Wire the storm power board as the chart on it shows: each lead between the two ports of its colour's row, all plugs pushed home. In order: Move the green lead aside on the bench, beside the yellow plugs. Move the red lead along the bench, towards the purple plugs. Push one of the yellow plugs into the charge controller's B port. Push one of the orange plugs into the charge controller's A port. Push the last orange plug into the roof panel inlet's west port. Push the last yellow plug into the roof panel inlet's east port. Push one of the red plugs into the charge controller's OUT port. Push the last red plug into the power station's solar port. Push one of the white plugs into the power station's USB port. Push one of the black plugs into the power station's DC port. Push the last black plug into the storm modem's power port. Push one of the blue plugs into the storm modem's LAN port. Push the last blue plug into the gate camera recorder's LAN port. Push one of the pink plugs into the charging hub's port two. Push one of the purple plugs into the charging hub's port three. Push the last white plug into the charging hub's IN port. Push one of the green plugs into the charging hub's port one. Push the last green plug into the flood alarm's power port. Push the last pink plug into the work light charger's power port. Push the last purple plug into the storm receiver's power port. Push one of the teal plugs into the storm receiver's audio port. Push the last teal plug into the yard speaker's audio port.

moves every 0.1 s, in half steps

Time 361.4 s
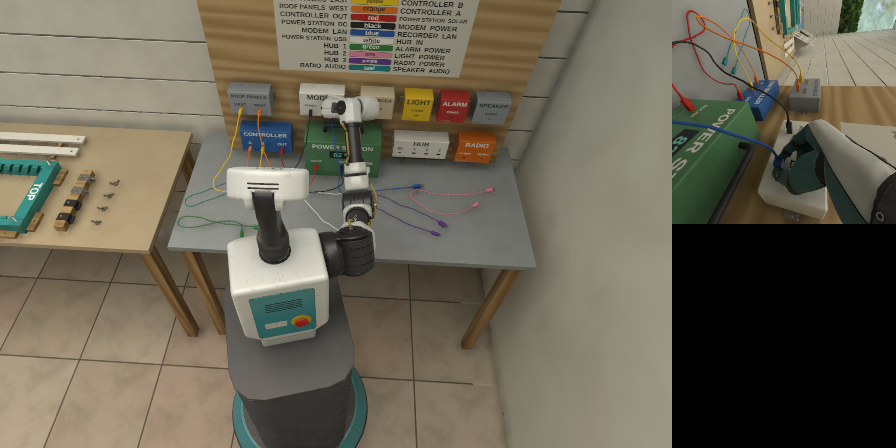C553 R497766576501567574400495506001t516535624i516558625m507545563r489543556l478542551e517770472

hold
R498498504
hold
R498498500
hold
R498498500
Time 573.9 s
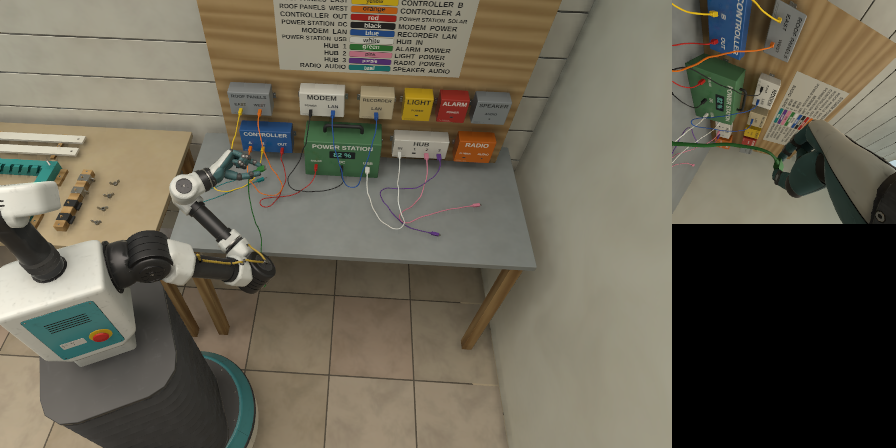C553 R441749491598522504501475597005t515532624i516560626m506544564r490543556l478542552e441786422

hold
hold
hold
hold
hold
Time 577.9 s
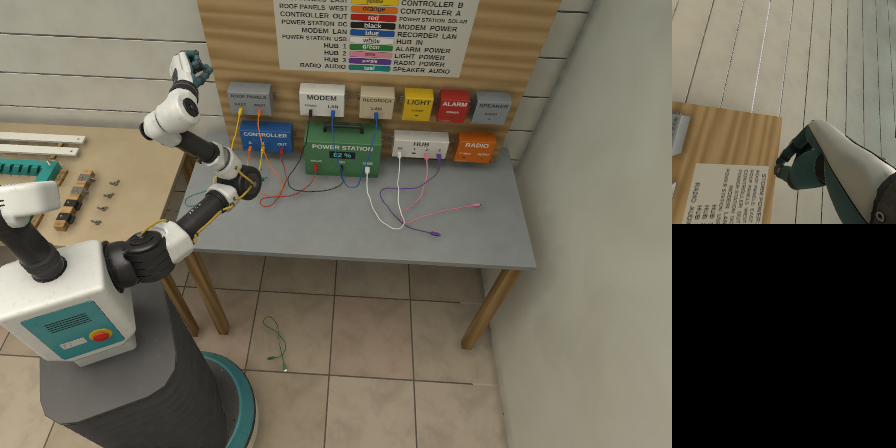C553 R416673505549530581427464558000t515540625i517551625m506543569r490541561l479540555e431738467

hold
hold
Rt500503498
E489512
E467538
E441568
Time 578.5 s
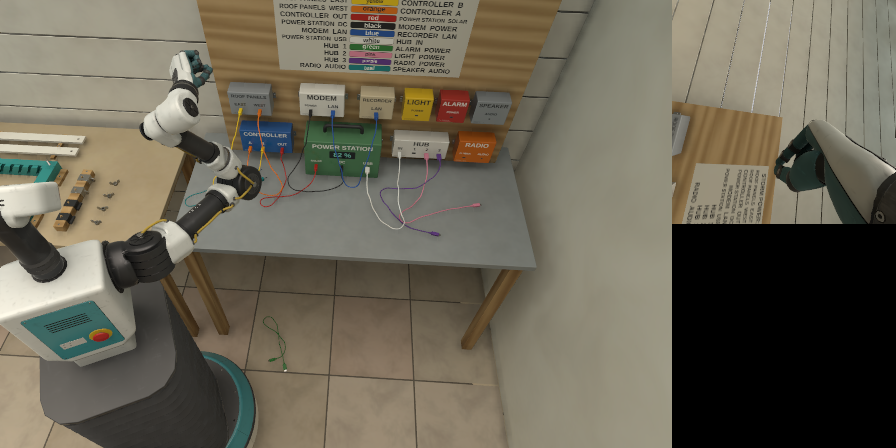C553 R416673505549530581427464558000t515539624i517551626m506543568r490541561l479540555e431738467

E424587
E426585
E447560
hold
hold
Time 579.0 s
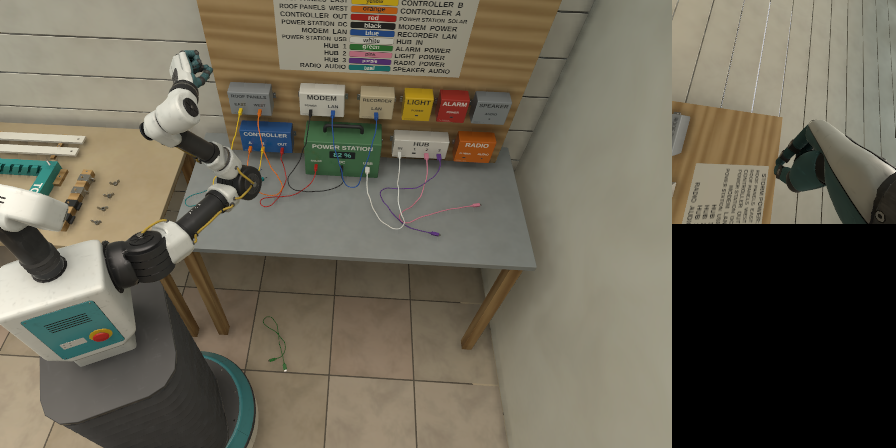C553 R416673505549530581427464558000t515539624i517551625m506543568r490541561l479540555e431738467

hold
hold
hold
hold
R489518513489498498500i500497499
R482546529478494495500t500500499i500501500m500500501r500500501l500500501
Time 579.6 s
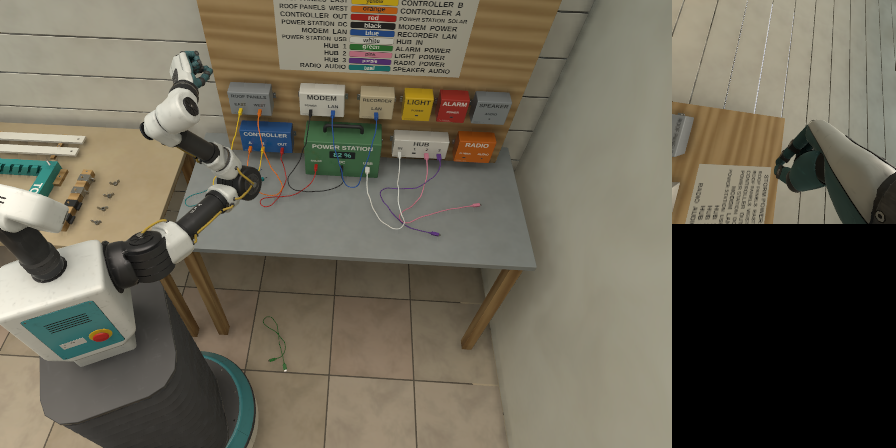C553 R416676506549533581426467559000t515539624i517551625m506543568r490541561l479540555e431738467

R475578543465490492500t500492500i499511501m500500504r500500502l500500502
R475596543459490491500t500487500i499515500m500500506r500501503
R474610539455488492500t500487501i498516500r500500503l500500502
R475618533453488490500i499509500l500500502
R478622521451488491500t500497500i499504500
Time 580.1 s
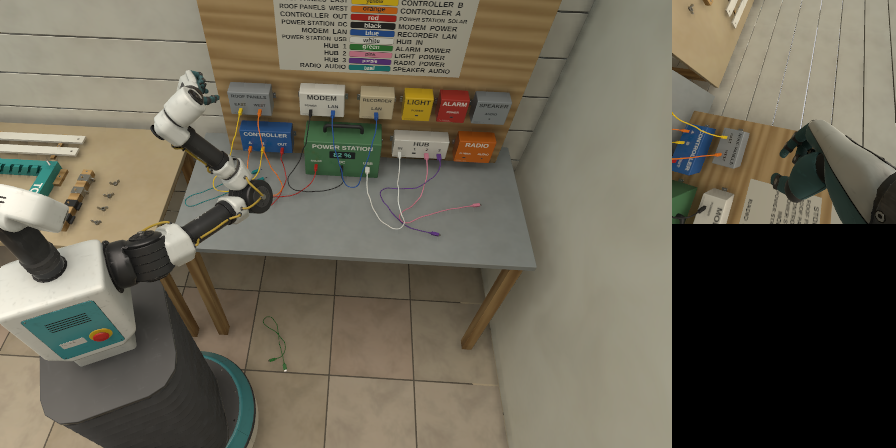C553 R411704515546557568419495558015t515526624i515568626m506543574r490541565l479540558e439745460

R478624513451486491500r500499501
R484626502451486491500l500499501
R488626493451486491500
R490624482449488491500r500500501
R490624474449488493500t500500501
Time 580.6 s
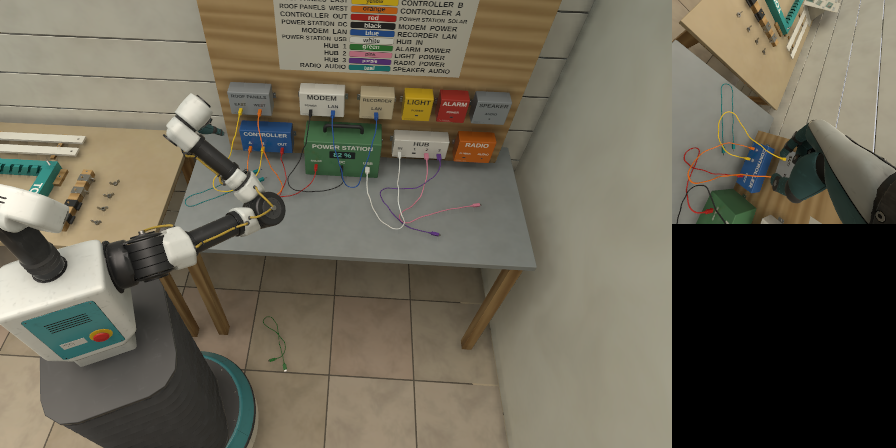C553 R408738513545578543414525544015t515525624i515568626m506543574r490540566l478539559e449749450

R492622465448488496500
R498618455448488496500t500501500
R500614447446490498500
R502614438447492500500
R503608432447494502500
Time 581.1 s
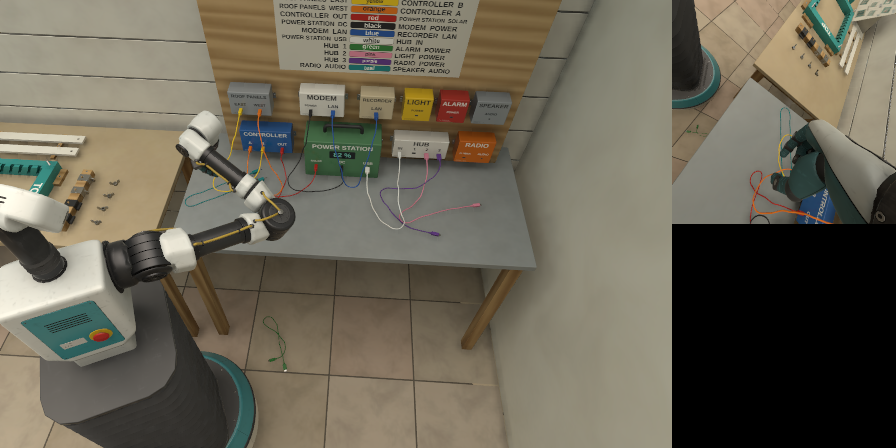C553 R409769499545589508412543521014t515526624i515568626m506543574r490540566l478539559e457746440

R505604425447496502500
R508598420446498504500
R511596415448500504500
R515594412449502504500
R518592410451504503500
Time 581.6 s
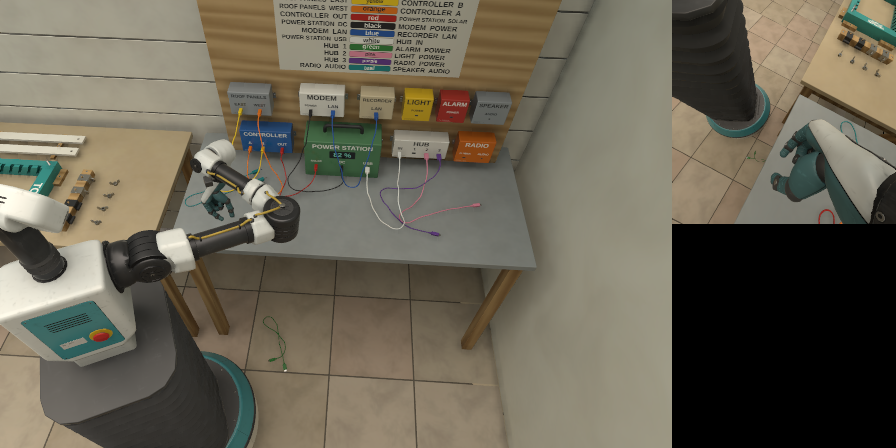C553 R412794476543585468411545500014t515526624i515568626m506543574r490540566l478539559e463737434

R521590407453506503500
R523588406458508504500
R527590405462510503500
R532588406466512502500
R536586407472514502500
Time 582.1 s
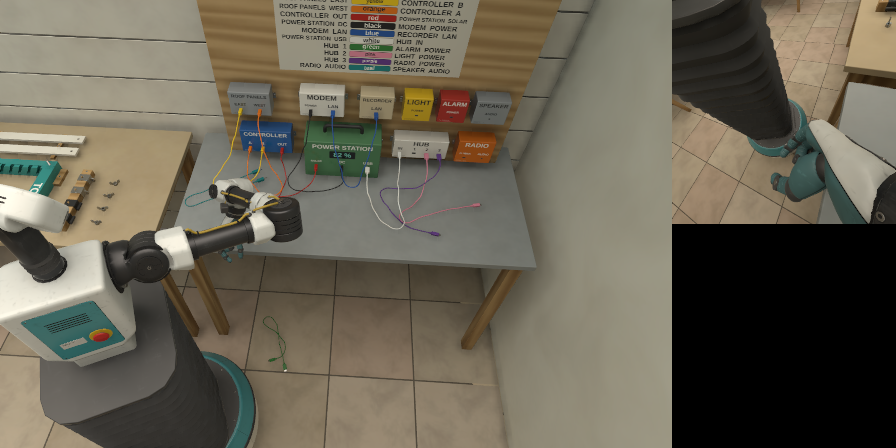C553 R419816452537569438409541492014t515526624i515568626m506543574r490540566l478539559e465734431

R544586406478516501500
R549584411483518498500
R556586413488524494500
R564588422496532493500
R574588431504538489500
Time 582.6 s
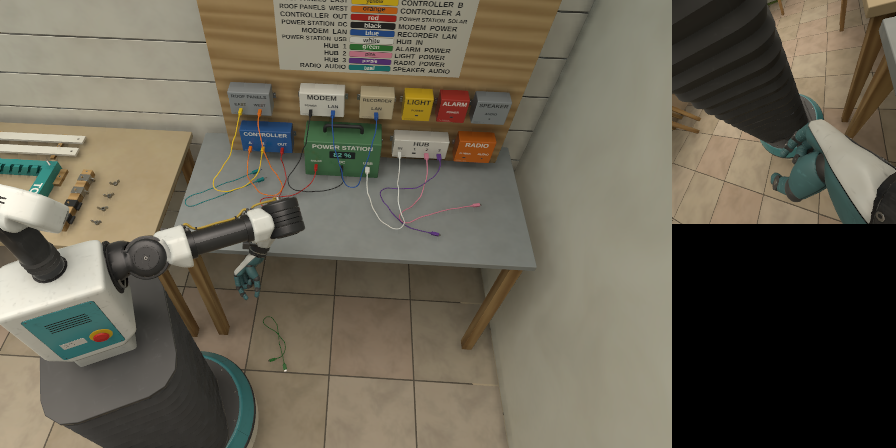C553 R433839430524560424411544507014t515526624i515568626m506543574r490540566l478539559e465732431

R584588446511546485500
R593584460516550480500
R600580471521552477500
R601574476525552476500
R601566483527552475500
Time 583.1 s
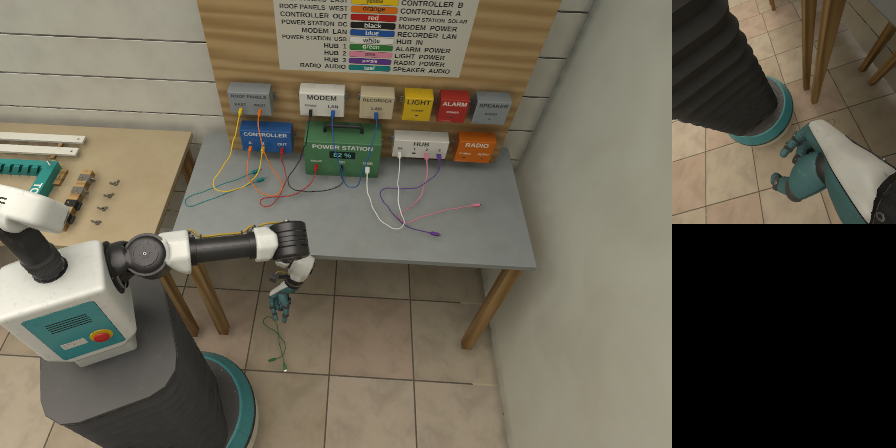C553 R457860421502570429432553551014t515526624i515568626m506543574r490540566l478539559e469739418

R601564485527554475500
R598560488527552475500
R596558488525552474500
R586552490525548474500
R576546491523544476500
